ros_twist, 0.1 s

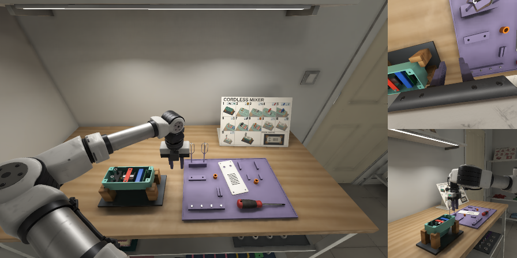R 671 -49 134, -1 0 -100, -22 -98 0, 32. Base. Camera 255 -21 636, 78 -19 -60, -24 -97 0

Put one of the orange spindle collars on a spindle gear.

twist: {linear: {x: -0.025, y: -0.266, z: -0.069}, angular: {x: 0.00, y: 0.00, z: 0.00}}
gripper: {position: 0.032}
cmd_vel: {linear: {x: 0.000, y: 0.000}, angular: {z: 0.00}}
